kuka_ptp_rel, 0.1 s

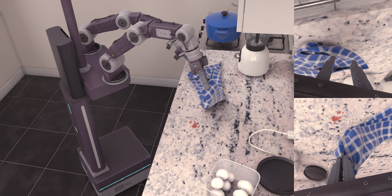R joints 63 38 48 0 71 -24, 308 -687 216, 17 -36 -92, 66 74 -16, 5. L joints -46 61 48 0 32 -22, 533 -306 56, 44 -46 -77, 87 43 24, 41. Torso joints 642. Camera -449 -1647 1139, 33 71 -62, 87 -49 -10

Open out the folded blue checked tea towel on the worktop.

R: GRIP(0.0)
L: PTP_REL {A1 -0.86, A2 -0.25, A3 0.44, A4 0.12, A5 0.33, A6 4.15}
